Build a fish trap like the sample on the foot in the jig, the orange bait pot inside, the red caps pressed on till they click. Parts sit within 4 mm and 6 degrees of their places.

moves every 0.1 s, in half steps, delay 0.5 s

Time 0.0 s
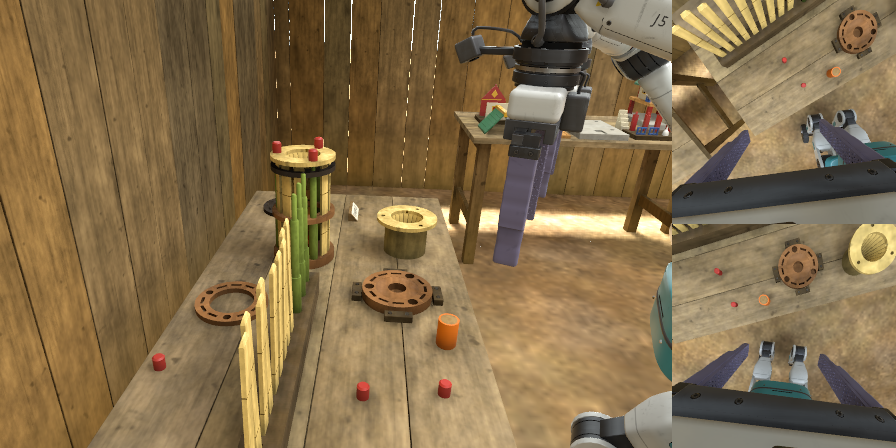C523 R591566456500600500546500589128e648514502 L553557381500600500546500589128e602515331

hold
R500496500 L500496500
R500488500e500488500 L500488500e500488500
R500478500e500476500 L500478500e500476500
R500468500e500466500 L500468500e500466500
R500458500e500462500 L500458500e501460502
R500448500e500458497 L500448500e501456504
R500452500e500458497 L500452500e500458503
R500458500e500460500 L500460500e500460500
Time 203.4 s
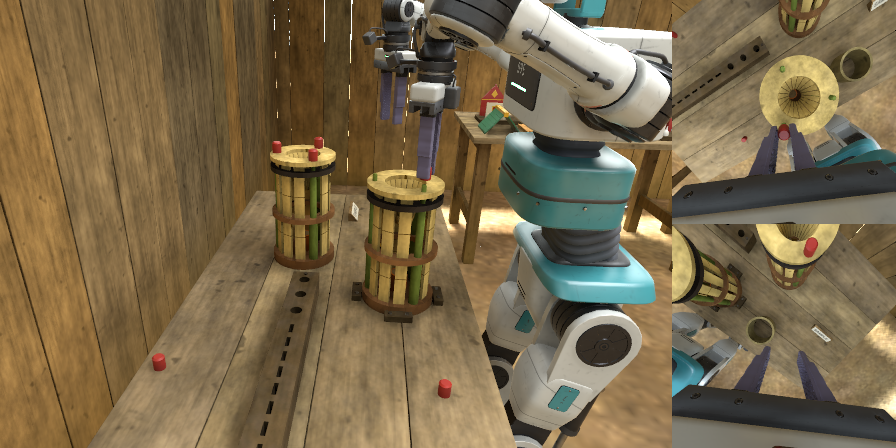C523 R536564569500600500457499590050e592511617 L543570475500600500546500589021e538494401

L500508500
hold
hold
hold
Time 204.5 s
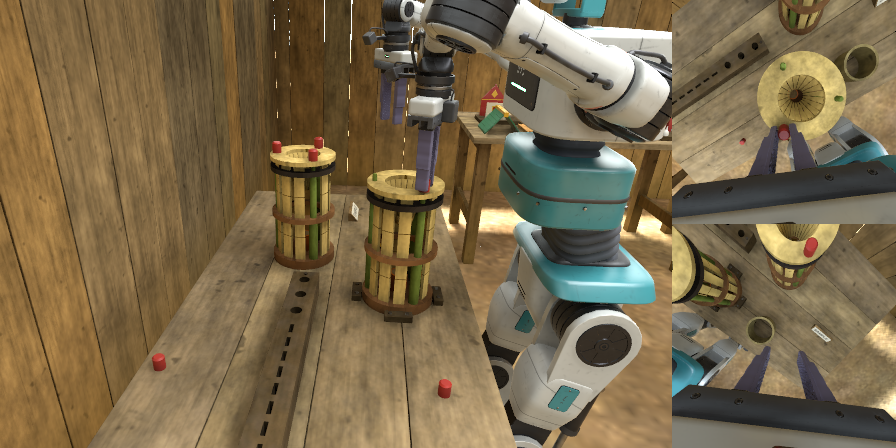C523 R536564569500600500457499590050e592511617 L543576475500600500546500589021e537495401

L500480500
L500470500
L503468500
L500476500
hold
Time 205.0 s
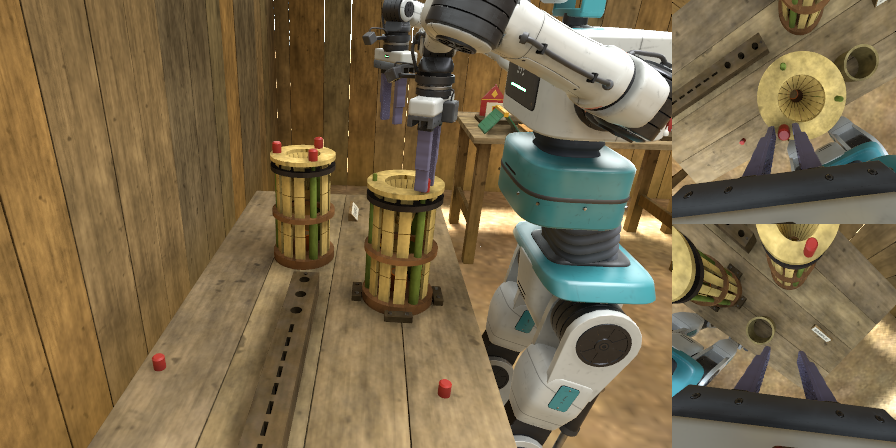C523 R536564569500600500457499590050e592511617 L543575475500600500546500589031e537495401

hold
hold
L500500500500500500477
hold
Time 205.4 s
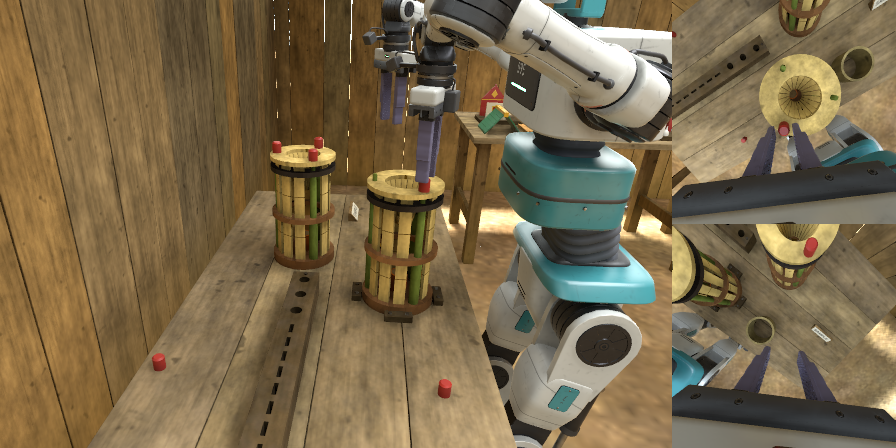C523 R536564569500600500457499590050e592511617 L543569475500600500546500589031e538493401

hold
hold
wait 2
L500504500
L500512500
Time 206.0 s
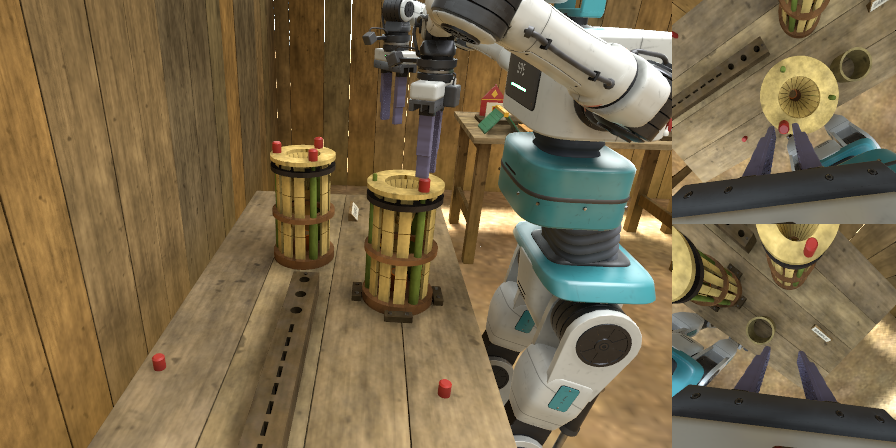C523 R536564569500600500457499590050e592511617 L543569475500600500546500589031e538493400

L500518500
L500518500
L502520499
L502526499
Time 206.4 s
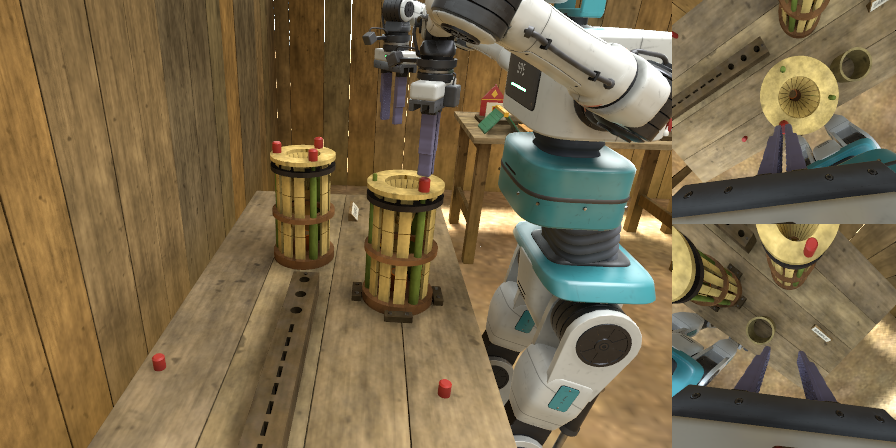C523 R536564569500600500457499590050e592511617 L543569475500600500546500589006e538493400

L500530497
L502536496
L502540496
hold
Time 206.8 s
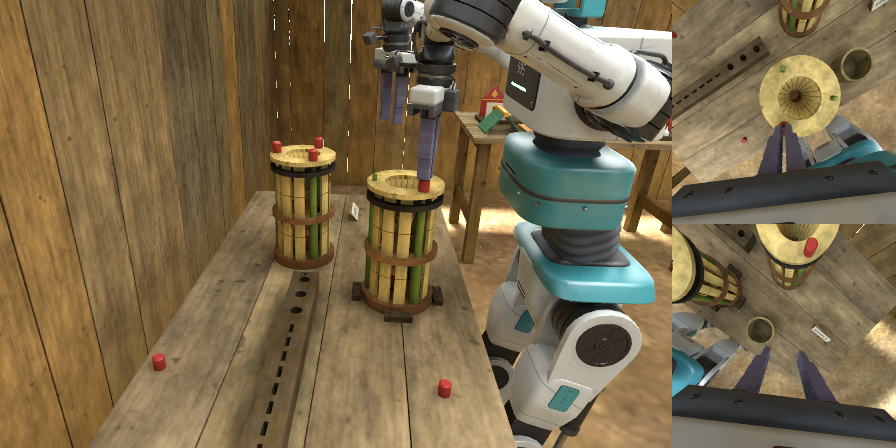C523 R536564569499600500457499590050e592511617 L543571475499600500546500589006e538494401

hold
hold
L502524493
L502508493
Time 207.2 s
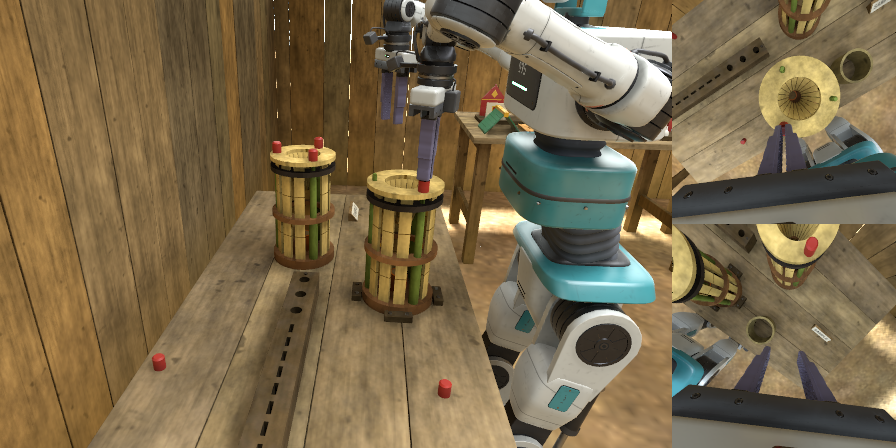C523 R537564569499600500457499590050e592511617 L543571476498600501546500589006e537494401

L499482493e508486497
L497460490499502498534
L488468469500504500500
L479498443500506500500
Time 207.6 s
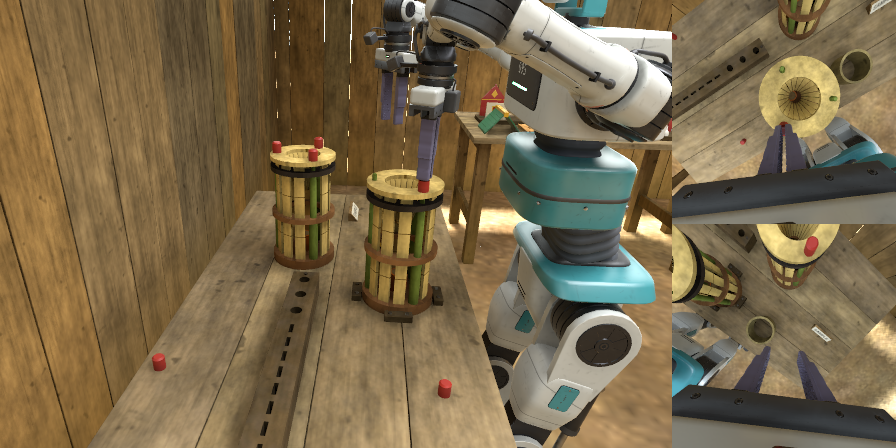C523 R537564569499600500457499590050e592511617 L543571475499600501546500589006e537494401

L467526422500508500500
L466542410500510500500
L469550405500510500500e540544414
L478552406500510500500
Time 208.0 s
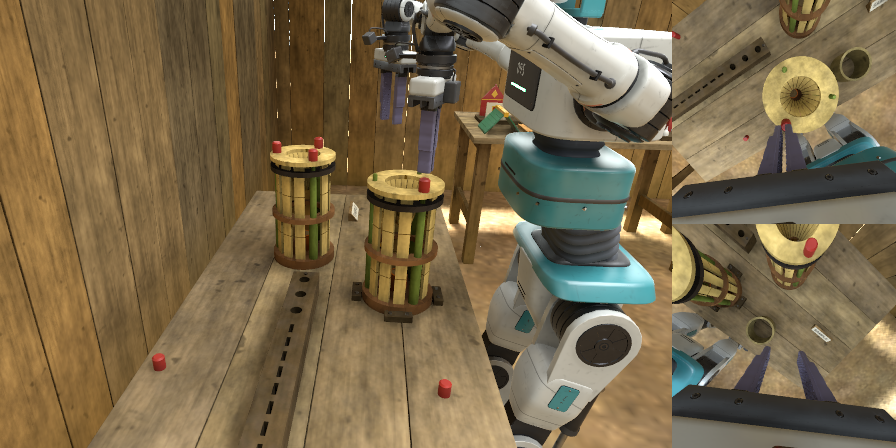C523 R536564569499600500457500590050e592511617 L541566470500600500548500588009e540492397

L493554406498512501500
L509554404498512501500
L526554406498510501500
L538554412497510500500
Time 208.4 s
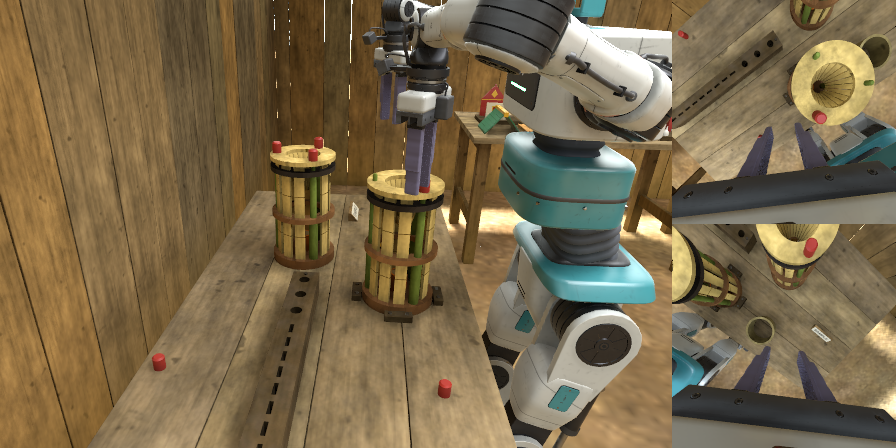C523 R536564569500600500457500590050e592511617 L535575451500600501554499584040e546501379

L543560421497510500500
L542570427500510500500
L535584440500510500500
L527594454497510500500
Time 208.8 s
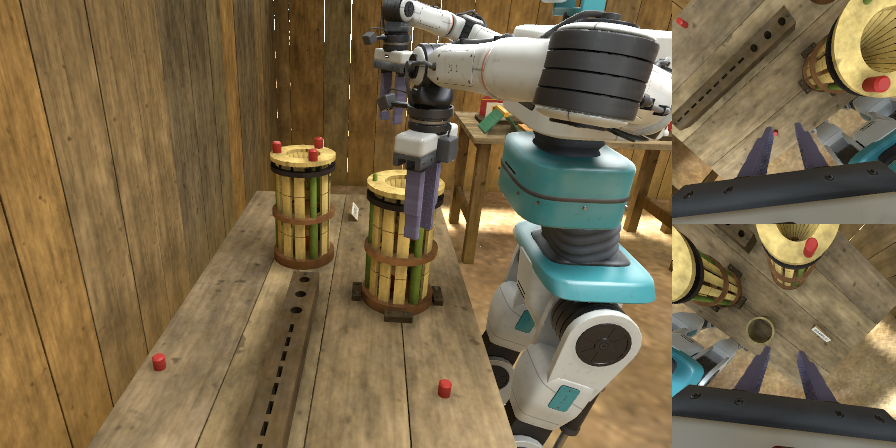C523 R536564569500600500457500590050e592511617 L538587430500600501561500579040e561512361

L515602473497510500500
L506608488500510500500
L502606496500510500500
L500596500500508500500
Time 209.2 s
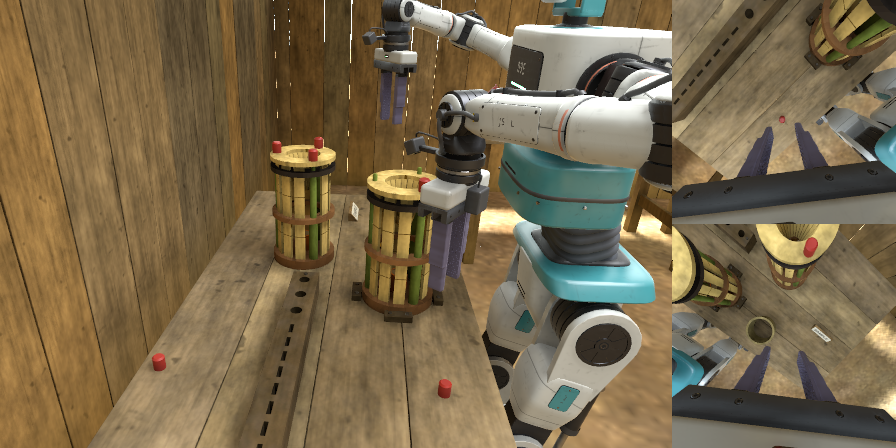C523 R536564569500600500457500590050e592511617 L546604416500600501567500574040e580522351

L498572501501506502500
L500544500
L500520500
hold
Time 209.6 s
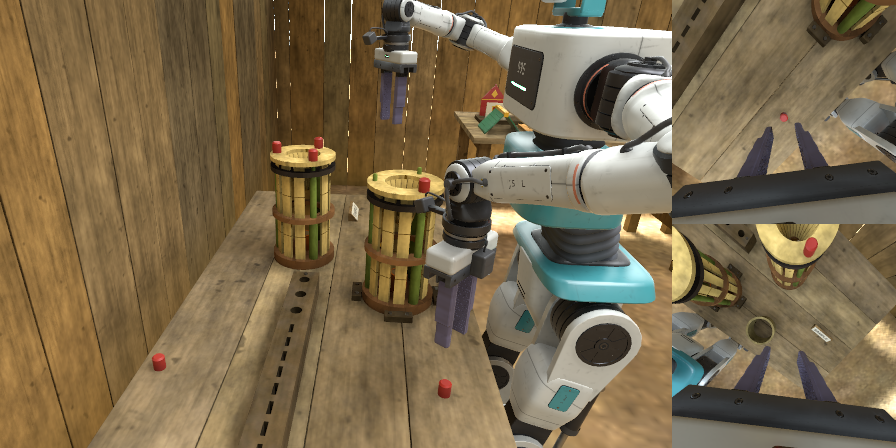C523 R536564569500600500457499590050e592511617 L548627413501600500573500569040e578527351

hold
hold
hold
hold
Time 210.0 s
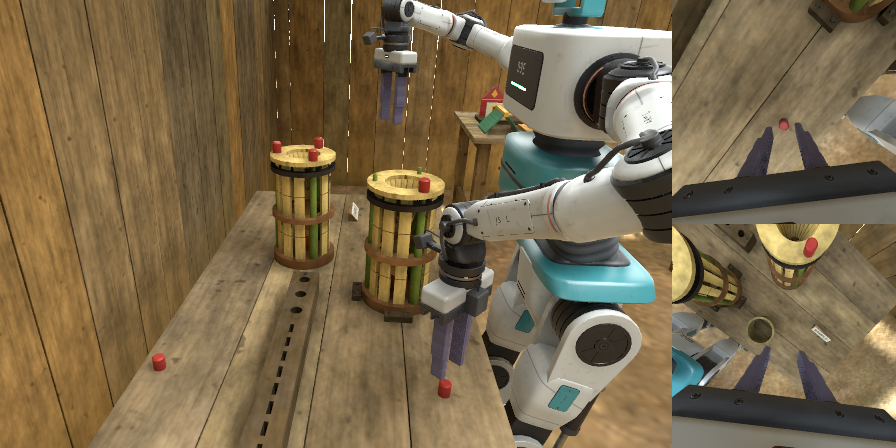C523 R536564569500600500457499590050e592511617 L548635413500600500574500567040e574531353

hold
L502512499
L502524499
L502536499
L500544497
L500540497
L500530500
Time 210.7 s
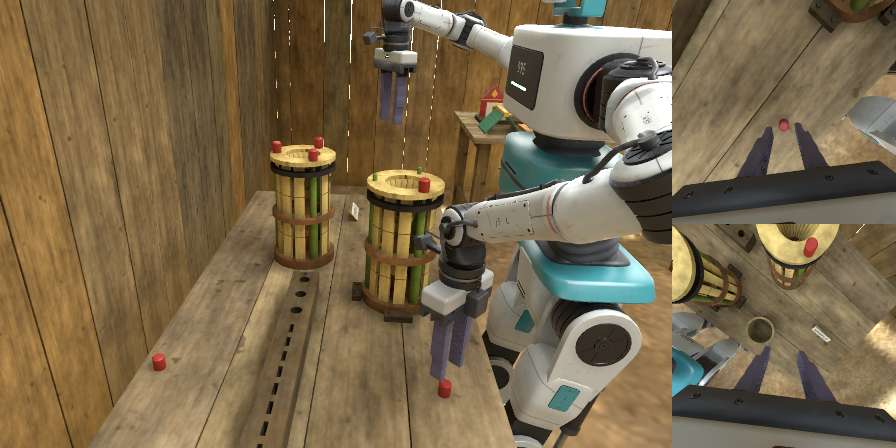C523 R536564569500600500457499590050e592511617 L548635413500600500574500567040e574531353

hold
L500504500
hold
L500500500500500500472
